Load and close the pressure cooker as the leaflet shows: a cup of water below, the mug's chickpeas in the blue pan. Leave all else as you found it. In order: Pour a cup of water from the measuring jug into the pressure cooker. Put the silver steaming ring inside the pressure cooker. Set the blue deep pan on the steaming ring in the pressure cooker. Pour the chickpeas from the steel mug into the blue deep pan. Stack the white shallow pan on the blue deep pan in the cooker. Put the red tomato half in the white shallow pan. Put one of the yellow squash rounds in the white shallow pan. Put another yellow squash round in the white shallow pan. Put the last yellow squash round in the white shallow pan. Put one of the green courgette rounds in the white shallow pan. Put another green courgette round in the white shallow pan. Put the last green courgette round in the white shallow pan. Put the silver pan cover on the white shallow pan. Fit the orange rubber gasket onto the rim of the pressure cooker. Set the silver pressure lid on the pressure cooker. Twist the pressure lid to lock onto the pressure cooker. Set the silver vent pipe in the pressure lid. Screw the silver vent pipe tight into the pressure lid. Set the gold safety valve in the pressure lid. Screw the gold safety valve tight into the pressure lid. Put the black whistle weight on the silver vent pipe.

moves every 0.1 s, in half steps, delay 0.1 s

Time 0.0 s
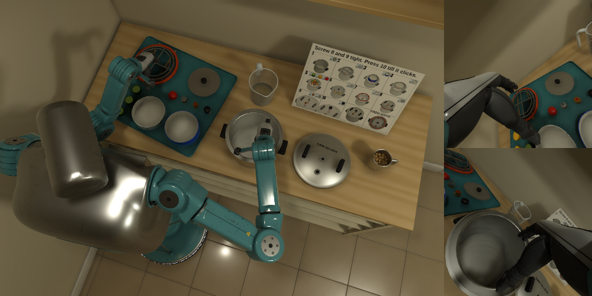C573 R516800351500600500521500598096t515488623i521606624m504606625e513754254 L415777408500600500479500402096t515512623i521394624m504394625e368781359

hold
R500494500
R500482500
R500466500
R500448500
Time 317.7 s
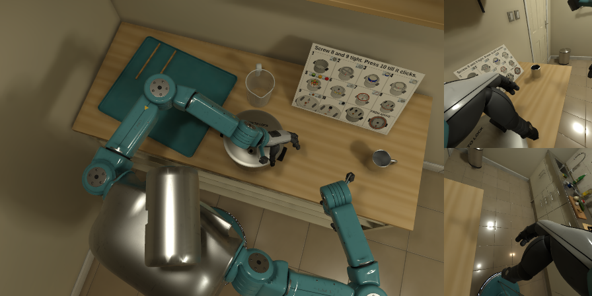C573 R571789282484595525553530421066t515507624i521588625m504588625e576742220 L535782331525591466420500440094t515508624i523399625m505399626e437727364

hold
hold
hold
L491502507500496500500t500498501i500501501m500501500
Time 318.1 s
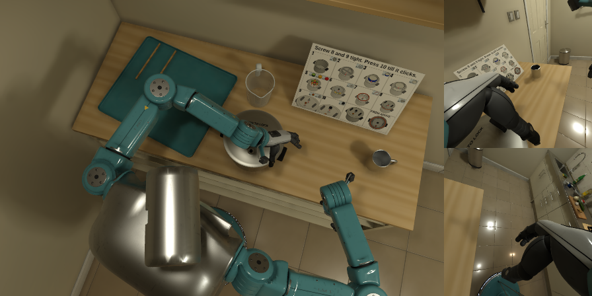C573 R571789282484595525553530421066t515507624i521588625m504588625e576742220 L535782331525591466420500440096t515512623i524394624m506394626e437727364

L480506516501492503500t500493502i500507501m500507500
L464512530502484505500t500489501i500512501m500512500
L447516543501478507500t501488501i500514501m500511500
L431518556501472509500t501490500i500512500m500511500e450496522
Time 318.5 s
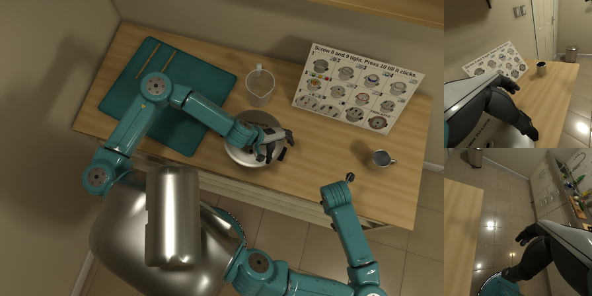C573 R571789282484595525553530421066t515507624i521588625m504588625e576742220 L529784336526591469425499434087t514505624i524404626m506403626e434727365

L422520563502468512500i500511500m500512500e446492521
L418520568502464512500i500510500m500512500e444490520
L416522567501464513500t500498498i500511500m500512500
L417518570501464513500t499492500i500511500m500512500
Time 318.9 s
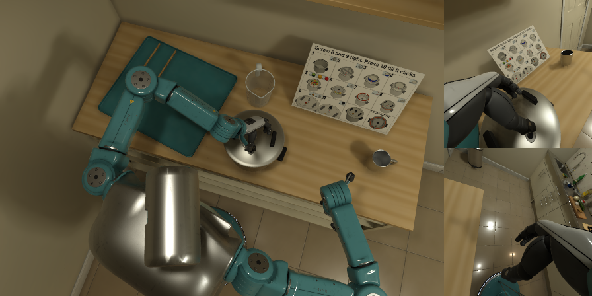C573 R571789281484595525553530421066t515507624i521588625m504588625e576742220 L513789349526594476444495418064t516496625i524418626m506417626e423726370

L417514570504464512500t500489500i500505500m500505500
L416512567504464512500t500489500i500505500m500506500e447490508
L418510568502464512500t500490500
L417506570502464512500t500499499i500503499m500502499
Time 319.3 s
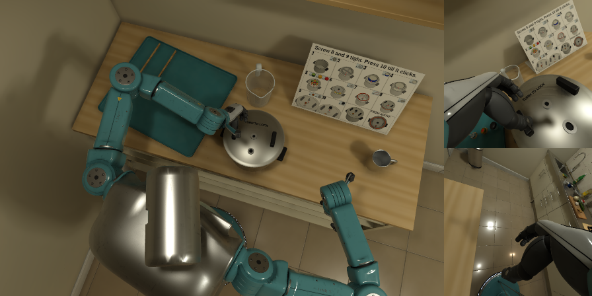C573 R571788282484595525553530421066t515507624i521588625m504588625e577742220 L495791364523596484468492406044t515485625i524427626m506426626e410726373

L417508570501464513500t500490498i499506498m500507498
L417510570501466513500t500497500i500500499m500501500e452492500
L418518568504466512500t500493499i500502500m500503499e460496498
L420526567504466512500t501484497i500506499m500506498e461506499
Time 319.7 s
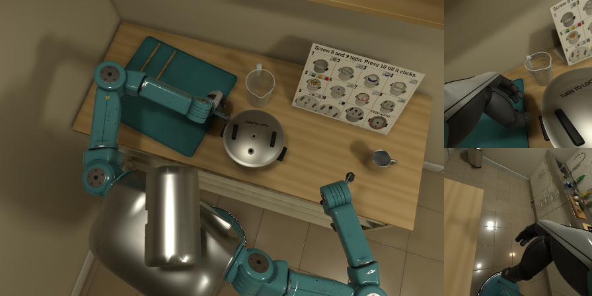C573 R571789282484595525553530421066t515507624i521588625m504588625e576742220 L477794379518598490494491401033t515478624i523430624m506430625e399725373

L421536565502466512500t500500501i500498501m500498501e464514498
L423544566502466512500t500504501e470520499
L426550564502468512500e475520498
L427556561502468512500m500498500e481524499
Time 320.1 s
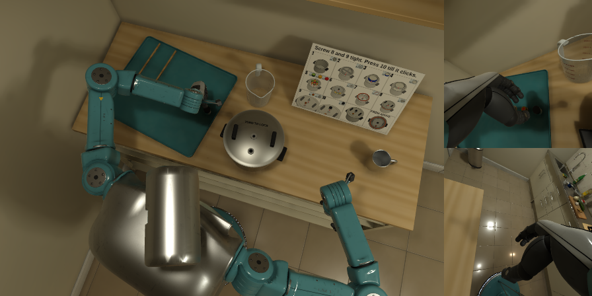C573 R571789281484595525553530421066t515507624i521588625m504588625e577742220 L458803395511599495522493403033t515477624i523429625m506429626e390729373

L430556560502468510500e486524498
L431562556502470510500e492528499
L434562555502472510500e496528498
L440556551502474510500e503528499
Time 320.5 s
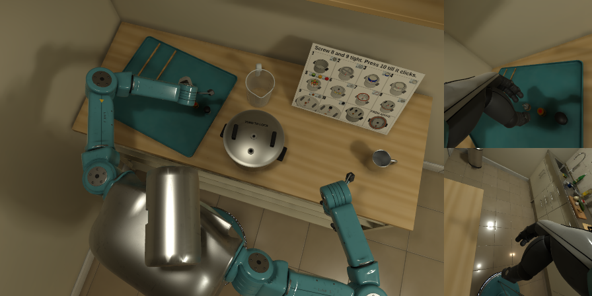C573 R571789282484595525553530421066t515507624i521588625m504588625e577742220 L443816407504600498543497410035t515478624i524428625m506428625e388734373

L449548544503478508500e509526499
L465534531502484505500
L479522519501490503500
L491510507
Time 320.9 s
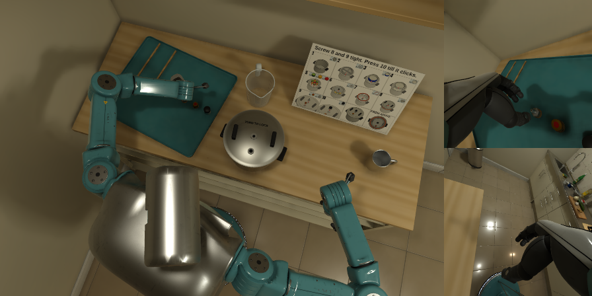C573 R571789282484595525553530421066t515507624i521588625m504588625e576742220 L435823414500600499554499416035t515478624i524428625m506428625e389738372

hold
hold
hold
hold
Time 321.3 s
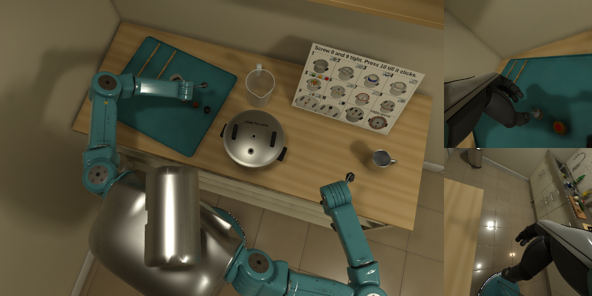C573 R571789282484595525553530421066t515507624i521588625m504588625e576742220 L435824414500600500555500416035t515478624i524428625m506428625e389739372

L500504500500504500500
L500510500500508500500
L498520499500514500500
L498530499500518500500
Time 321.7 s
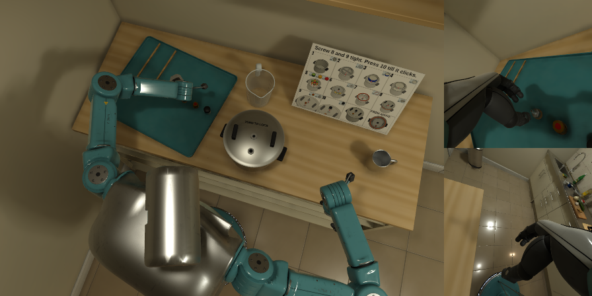C573 R571789282484595525553530421066t515507624i521588625m504588625e576742220 L435825414500600500551500414035t515478624i524428625m506428625e388739372

L498542499502520501500
L498552499502516501500
L498552499500510500500
L500546500e513522499
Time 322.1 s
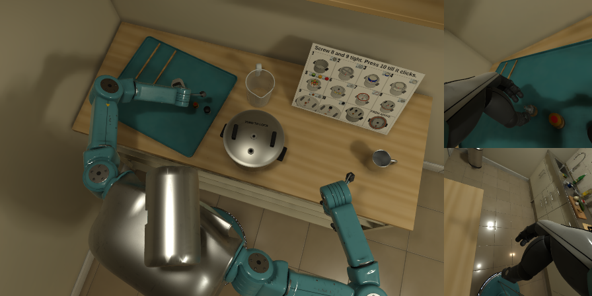C573 R571789282484595525553530421066t515507624i521588625m504588625e576742220 L434835414500600500540500408035t515478624i524428625m506428625e388743372

L502534501e515516500
L500524500e509512499
L500512500e509506499
Le503502499
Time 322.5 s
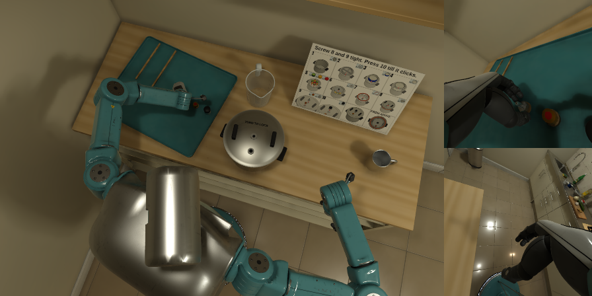C573 R571789282484595525553530421066t515507624i521588625m504588625e577742220 L434842414500600500539500408035t515478624i524428625m506428625e391747371

hold
hold
Lt500497500i500503500m500502500
Lt500495500i500505500m500505500
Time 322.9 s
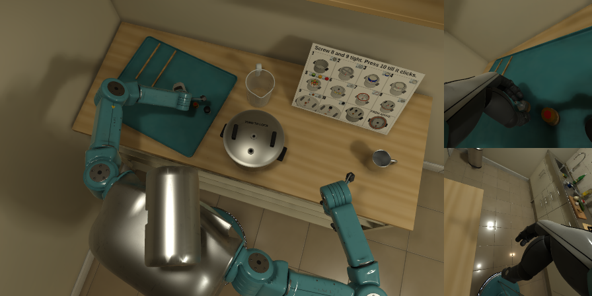C573 R571789282484595525553530421066t515507624i521588625m504588625e576742220 L434842414500600500539500408035t515478624i524428625m506428625e391747371

Li500505500
Lt500496500i500505500m500505500
Lt500496500i500505500m500505500
Li500505500m500505500
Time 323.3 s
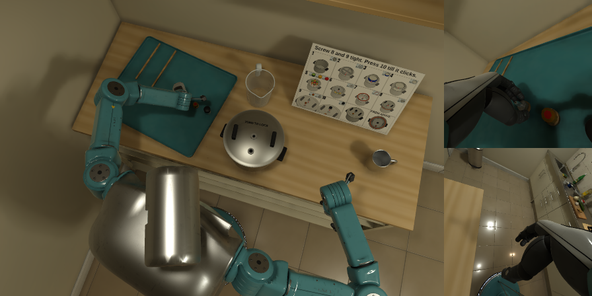C573 R571789282484595525553530421066t515507624i521588625m504588625e576742220 L434842414500600500539500408024t516473624i524434626m506434625e391747371

Lt500496500i500505500m500505500
Lt499496500i500506500m500505500
Lt500501500i500500499m500505500
Lt500497499i500503499m500501499
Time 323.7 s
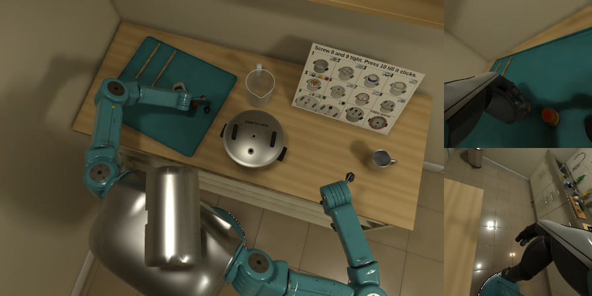C573 R571789282484595525553530421066t515507624i521588625m504588625e576742220 L434842414500600500539500408017t515471625i524439626m506439626e391747371

Lt501490497i499505498m500503498
Lt501484496i499507498m500505497
Lt501488497i499506498m500504498
hold
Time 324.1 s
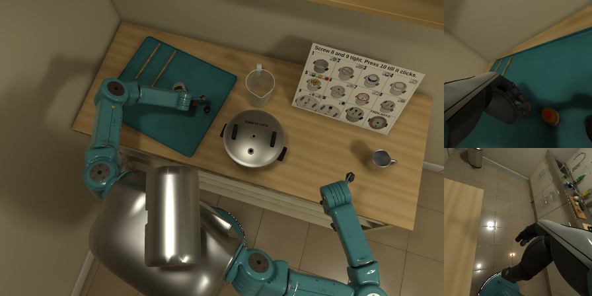C573 R571789282484595525553530421066t515507624i521588625m504588625e576742220 L434842414500600500539500408015t515469624i524439625m506440625e391747371

Li499507498m500505498
hold
hold
hold
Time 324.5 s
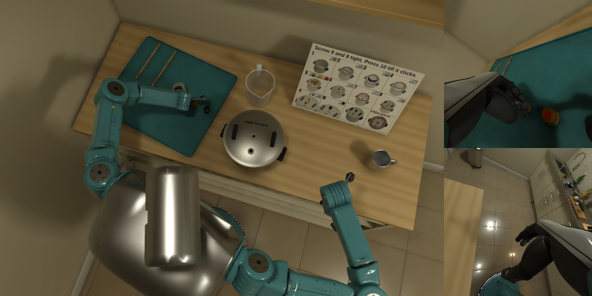C573 R571789282484595525553530421066t515507624i521588625m504588625e576742220 L434842414500600500539500408015t515469624i524439625m507439625e391747371

hold
L500490500
L500476500
L500452500
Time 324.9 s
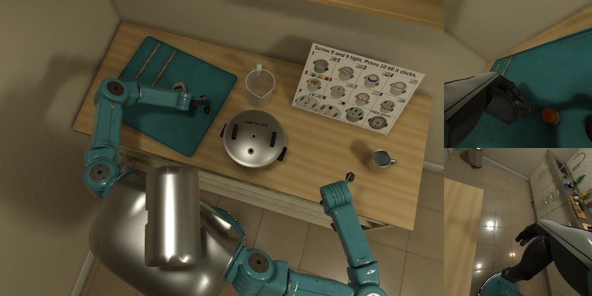C573 R571789282484595525553530421066t515507624i521588625m504588625e576742220 L434840414500600500539500408015t515469624i524439625m507440625e391747371

L503430497
L513412490t503489497e479450504
L523406481e490448504
L538408470t503487496i498508498m499505498e505454504
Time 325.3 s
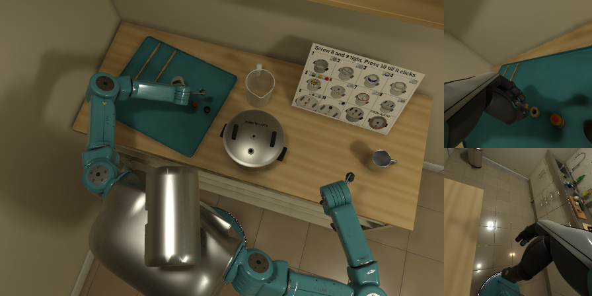C573 R571789282484595525553530421066t515507624i521588625m504588625e576742220 L436825413500600500539500408015t516469624i524439625m507440625e386740372

L551416461t502485495i498509497m499506497e516460504
L560424454e528466505
L564428451499502502500i498511497m500506498e539468505
L567432448t501485496e546468504
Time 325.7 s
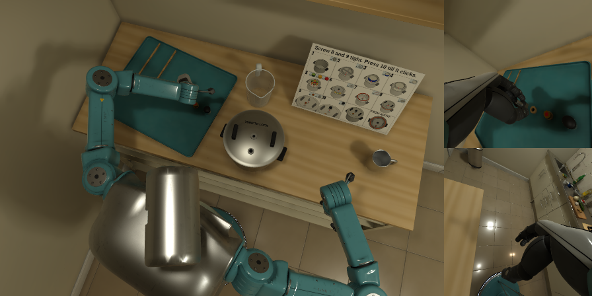C573 R571789282484595525553530421066t515507624i521588625m504588625e576742220 L447807404500600500539500408014t516468624i524439626m506441624e389731373

L570440445e558472502
L576450443e569480500
L579462440e577486497
L582474437e578492494
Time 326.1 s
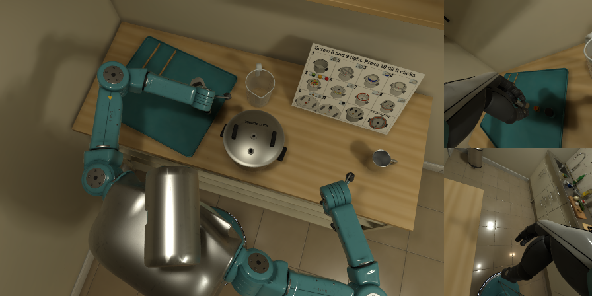C573 R571789281484595525553530421066t515507624i521588625m504588625e576742220 L462796392499600500539501408014t516469624i524439626m506441625e401725373

L585484436e585496488
L584492433e588502482
L586492434e588502476
L585492436500502500500e588504470
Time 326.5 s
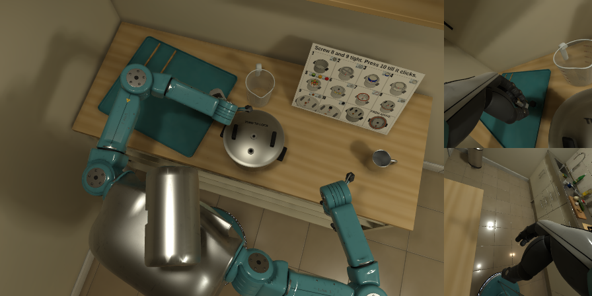C573 R571789282484595525553530421066t515506624i521588625m504588625e576742220 L480792379499600500539501408014t516469624i524439626m506441625e419724371

L585490436e584502464
L583486435
L581484434
L572486441
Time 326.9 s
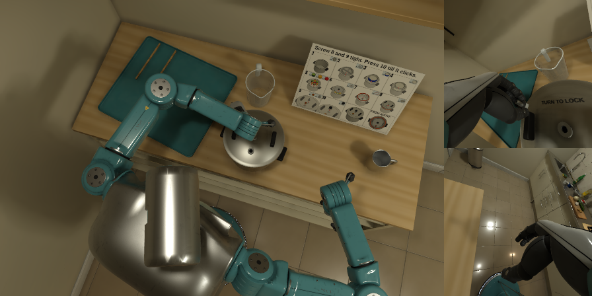C573 R571789282484595525553530421066t515507624i521588625m504588625e576742220 L498790365499600500538501407014t516469624i524439626m506441625e438725363

L563486452e556516458
L544490466e539516469
L526494478e524508479
L512496492e508502492
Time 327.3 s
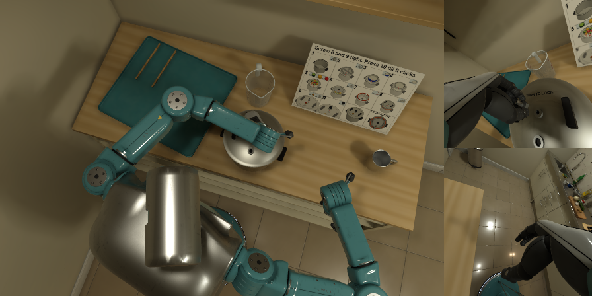C573 R571789282484595525553530421066t515507624i521588625m504588625e576742220 L509787356499600500538501407014t516469624i524439626m506441625e451728354

hold
hold
hold
Lt500484495m500505498
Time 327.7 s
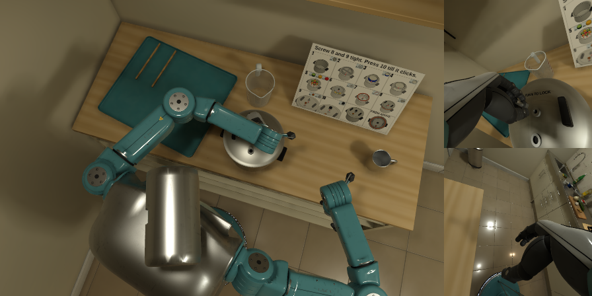C573 R571789282484595525553530421066t515507624i521588625m504588625e576742220 L510787355499600500538500407014t516469624i524439626m506441625e452728353

hold
L500500500
hold
hold
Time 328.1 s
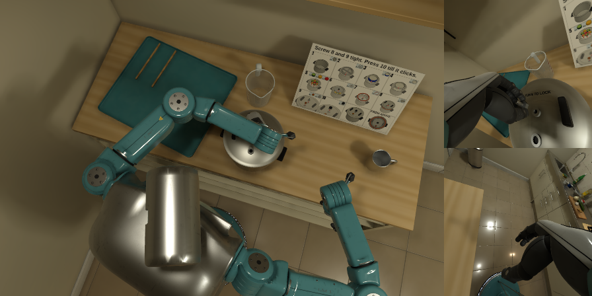C573 R571789282484595525553530421066t515507624i521588625m504588625e576742220 L510787355499600500538500407014t515469624i524439626m506441625e452728353

L500506500
L497516501
L497530503e497528503
L497542503499500497500e493542506
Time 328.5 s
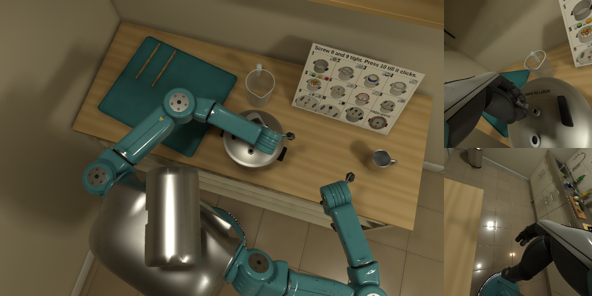C573 R571789281484595525553530421066t515507624i521588625m504588625e576742220 L510790355499600500538501407014t515469624i524439626m506441625e452731353

L495542502e493538506
L496538500
L499526502
L500518500e498518499
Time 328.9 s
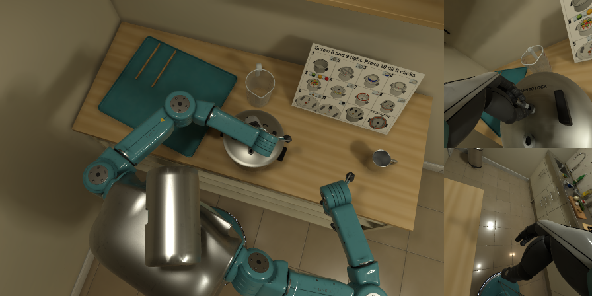C573 R571789282484595525553530421066t515507624i521588625m504588625e576742220 L509798356500600500538500407014t515469624i524439626m506441625e451736354

L500508500e498514499
L500504500
hold
hold
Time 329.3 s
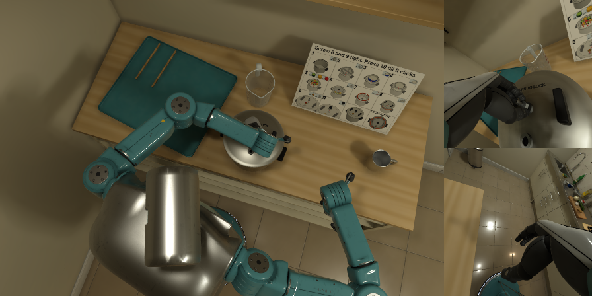C573 R571789282484595525553530421066t515507624i521588625m504588625e576742220 L509799356500600500538500407014t515469624i524439626m506441625e451739354

hold
L500500500
L500502500
L500504500
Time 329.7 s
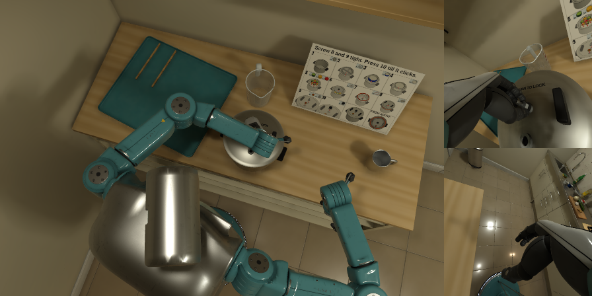C573 R571789282484595525553530421066t515507624i521588625m504588625e576742220 L509799356500600500538500407014t515469624i524439626m506441625e451739354

L500504500
L500504500
L500506500
L500508500t503485496i498511496m500504499
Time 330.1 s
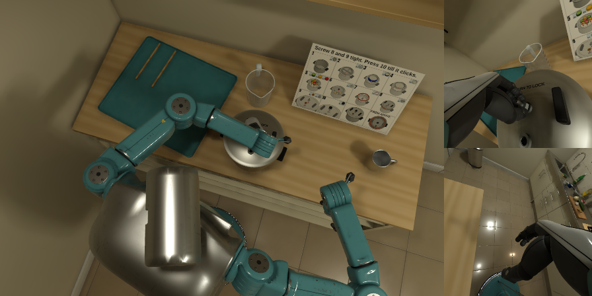C573 R571789282484595525553530421066t515507624i521588625m504588625e576742220 L509800356500600500538500407013t514468624i524439626m506442625e451740354

L500498500
hold
hold
hold
